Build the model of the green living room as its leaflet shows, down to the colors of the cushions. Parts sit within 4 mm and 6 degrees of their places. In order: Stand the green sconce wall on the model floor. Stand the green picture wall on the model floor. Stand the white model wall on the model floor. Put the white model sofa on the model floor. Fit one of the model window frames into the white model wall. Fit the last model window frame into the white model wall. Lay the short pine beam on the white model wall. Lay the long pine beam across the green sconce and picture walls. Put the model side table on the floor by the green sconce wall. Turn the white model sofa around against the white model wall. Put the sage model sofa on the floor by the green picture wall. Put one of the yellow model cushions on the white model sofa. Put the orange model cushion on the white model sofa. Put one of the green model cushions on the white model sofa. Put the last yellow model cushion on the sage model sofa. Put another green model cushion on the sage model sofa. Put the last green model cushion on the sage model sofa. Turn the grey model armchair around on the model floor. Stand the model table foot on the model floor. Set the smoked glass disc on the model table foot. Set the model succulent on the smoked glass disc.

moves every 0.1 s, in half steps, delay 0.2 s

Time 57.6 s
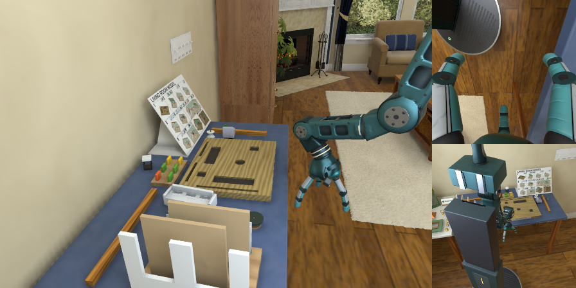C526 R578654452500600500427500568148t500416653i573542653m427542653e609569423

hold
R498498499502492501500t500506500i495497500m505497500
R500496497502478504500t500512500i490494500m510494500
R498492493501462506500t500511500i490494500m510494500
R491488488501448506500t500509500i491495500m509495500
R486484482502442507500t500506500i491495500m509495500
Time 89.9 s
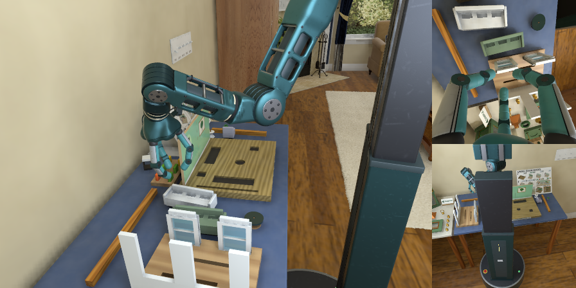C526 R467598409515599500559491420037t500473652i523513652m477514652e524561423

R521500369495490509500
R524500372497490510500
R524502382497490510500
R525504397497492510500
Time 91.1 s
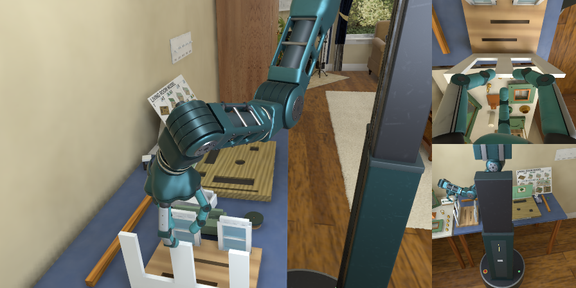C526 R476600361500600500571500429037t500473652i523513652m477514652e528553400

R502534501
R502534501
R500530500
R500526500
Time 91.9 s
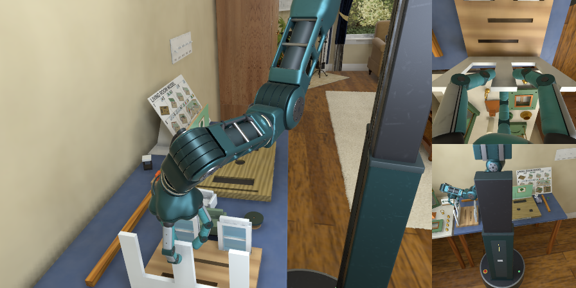C526 R476611361500600500571500429037t500473652i523513652m477514652e529554401

hold
Rt500505500i496498500m504498500
hold
Rt500505500i496498500m504498500
Rt500505500i496498500m504497500
Rt500505500i496498500m504498500
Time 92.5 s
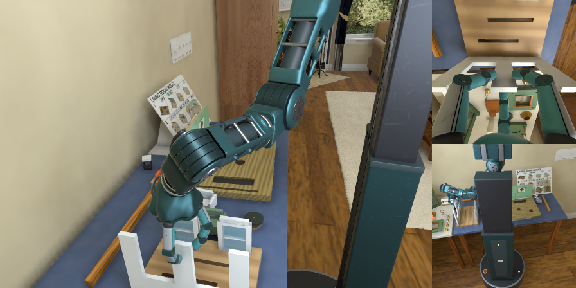C526 R476611361500600500571500429030t500477652i520512652m479512652e529554401

Rt500505500i496498500m504497500
Rt500505500i496498500m504497500
Rt500505500i496498500m504497500
Rt500505500i496498500m505497500
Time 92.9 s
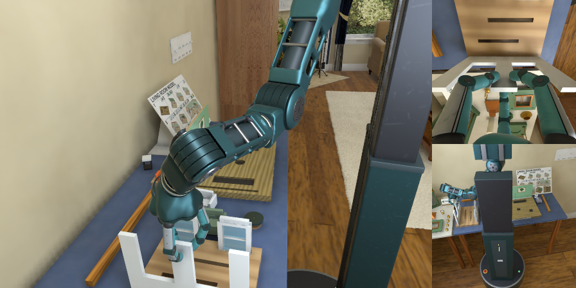C526 R476611361500600500571500429020t500483652i516509652m484509653e529554401

Rt500505500i496497500m500500499
Rt500506500i495497500m500500499
Rt500506499i495497500
Rt500507499i495497499
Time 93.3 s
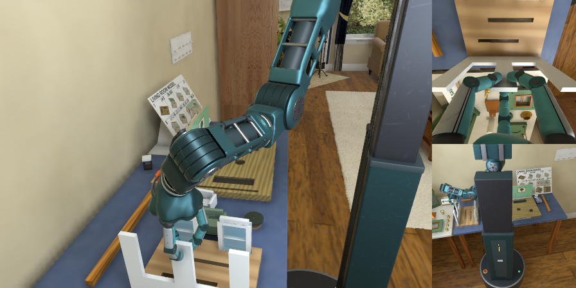C526 R476611361500600500571500429013t500488653i512507653m484509653e529554401

Ri495497499
Rt500502499i498499499
Rt500509494i489494493m513492493
Rt500517489i480488485m523487486
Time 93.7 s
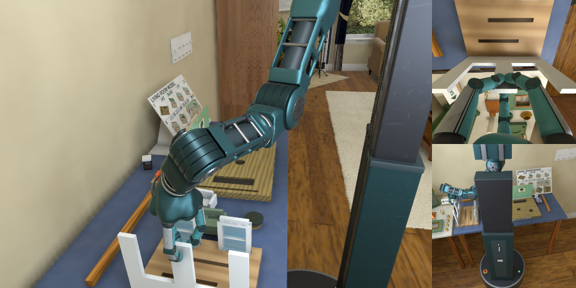C526 R476611361500600500571500429008t500493653i508505653m483510653e529554401

Rt500522485i474485478m530483479
R500496500t500521486i475485479m529484480
R500490500i475486480
R500484500
R500480500
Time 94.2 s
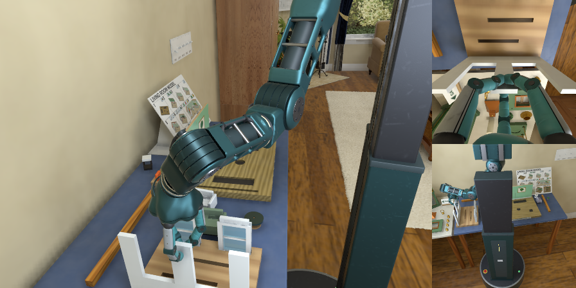C526 R476611361500600500571500429003t500494652i506503651m485509652e529554401

R502476501
R502474501
R500480500
R500490500
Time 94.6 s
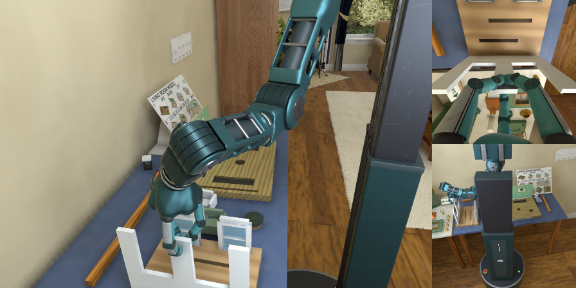C526 R476607361500600500571500429003t500494652i506503651m485509652e529554401

hold
hold
R499480507494496501500
R499460517489490501500
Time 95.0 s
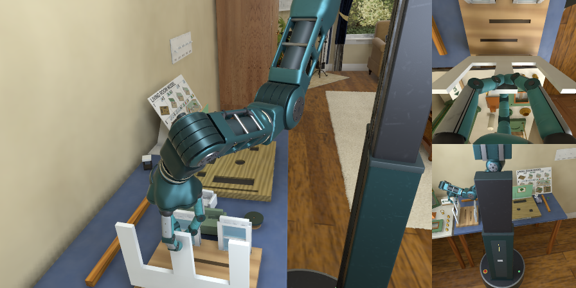C526 R476605361500600500571500429003t500494652i506503651m485509652e529554401

R499446540487484500500
R499436563486480502500
R499430583486478502500
R497430597486478502500
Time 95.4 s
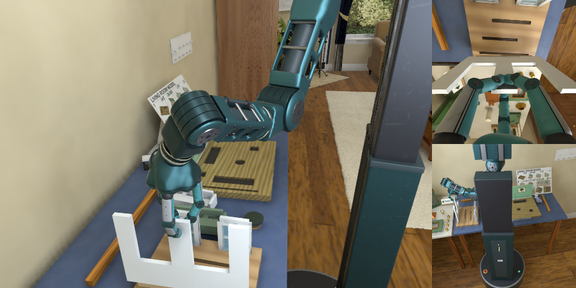C526 R476596367500600492577495436003t500494652i506503651m485509652e531559409

R498434606488480503500
R502442611489482504500
R509458609493484505500
R515474604499488504500
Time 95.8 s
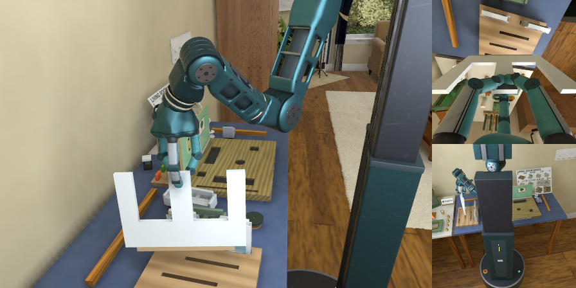C526 R475582386499598482585491449003t500494652i506503651m485509652e532564419

R521490603
R527500602503500502500
R534510603504502501500
R539518602507506498500
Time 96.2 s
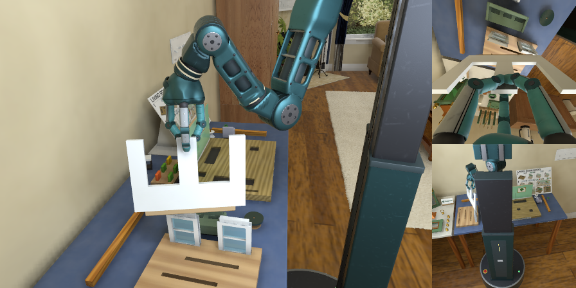C526 R478576409498598479590492457003t500494652i506503651m485509652e536567431

R547526603511510496500
R553532605513514493500
R554536606513516493500
R554540603513516493500
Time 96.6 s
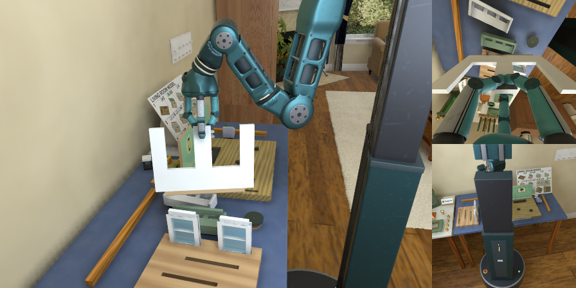C526 R487580432498599484588494453003t500494652i506503651m485509652e548571440

R549546597512516494500
R539554589511516496500
R523560574508516499500
R508564557507514501500
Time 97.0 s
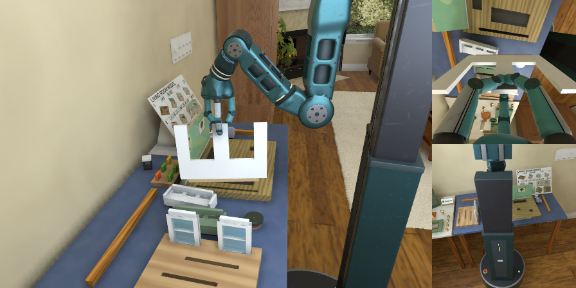C526 R499589455502600493581494442003t500494652i506503651m485509652e563572442

R500558536503512502500
R495546519502510504500
R497524508502506504500
R499506502
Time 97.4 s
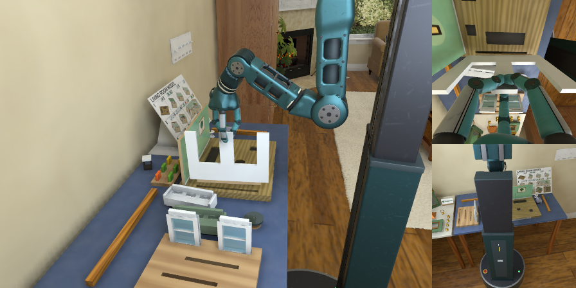C526 R502602468501600496575496433003t500494652i506503651m485509652e571571438

hold
hold
R497504500
R496510499500498500500
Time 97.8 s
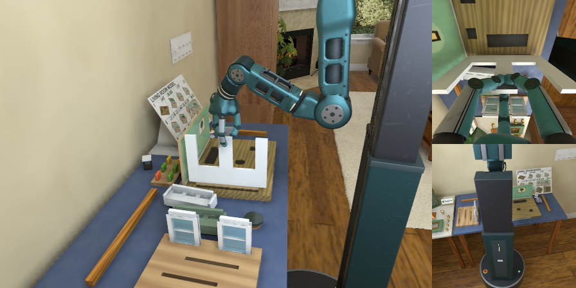C526 R501606469500600496573498432003t500494652i506503651m485509652e573571438

R497512500
R500512500
R500512500
R500512500
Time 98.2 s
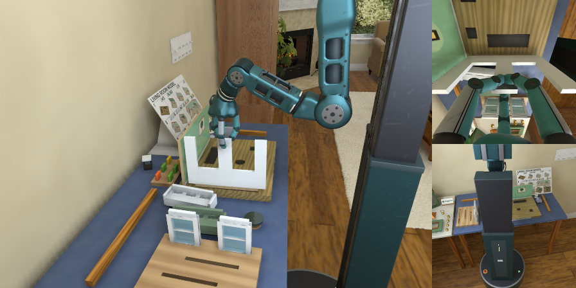C526 R501607469500600497573498432003t500494652i506503651m485509652e573571438

R501512498
R500508500
R500502500
hold
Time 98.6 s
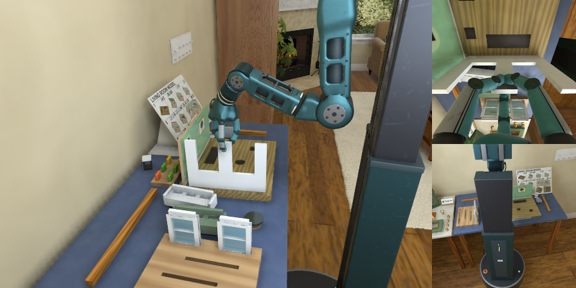C526 R501611469500600497573498432003t500494651i506503651m485509652e574571437

R500502500
hold
Rt500516491i481489486m522487487
Rt500505497i493496496m508495496
Rt500499500i501500500m499500500
Rt500499500
Rt500498500i501501500m499501500
R500502500t500498499i501501499m499501499
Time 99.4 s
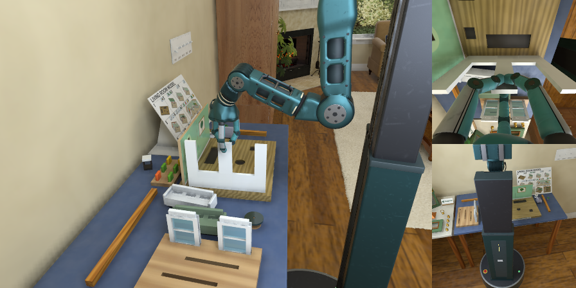C526 R501611469499600497573498432006t500493652i507504651m483510653e574571437

Rt500493500i506503500m496502500
Rt500484500i511507501m490506500
Rt500483500i514508501m489506500
Rt500489501m494504500
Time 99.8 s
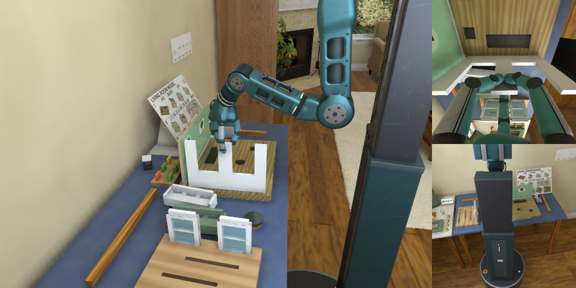C526 R501611469500600496573498432015t500487652i510506651m480511653e574571437

Rm499500500
Rm503498500
Rm504498500
hold
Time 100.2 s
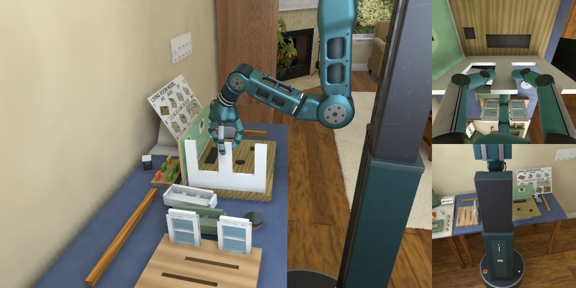C526 R501611469500600497573498432040t500473653i522513652m472516653e574571437

Rm502499500
hold
R500496500
R500480500
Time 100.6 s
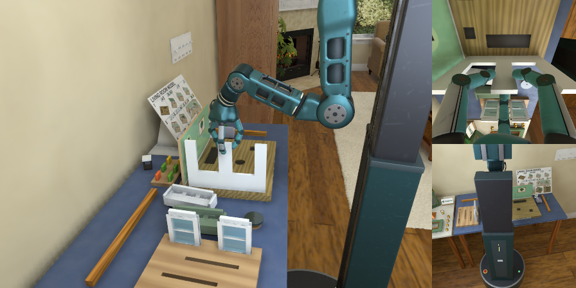C526 R501611469500600497573498432037t500473653i523513652m476514653e574571437

R500464500
R500454500
R498454499500502500500
R491462493497514500500
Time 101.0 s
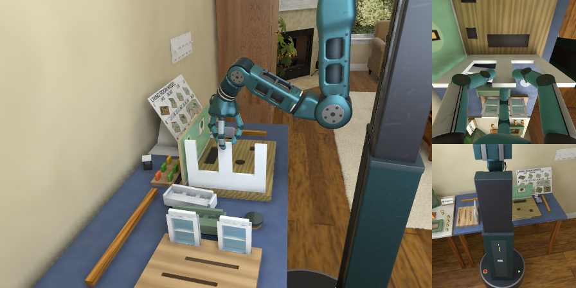C526 R501605469499600497573498432037t500473653i523513652m476514653e573571438

R481474485496526499500
R469486475495534496500
R459498468495538496500
R459518468496538499500
